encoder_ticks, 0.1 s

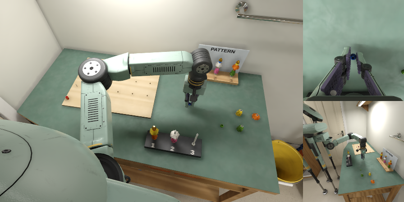R joints -29 100 85 104 80 92 104, 676 -200 50, 1 0 -100, 0 -100 0, 12. Torso joints 575. Base. Camera 178 -151 738, 56 15 -82, 22 -97 -2
1718,3184,3019,3237,2956,3093,3228,12,575,0,0,2048

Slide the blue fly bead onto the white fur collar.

1683,3215,2969,3309,2905,3117,3181,0,575,0,0,2048
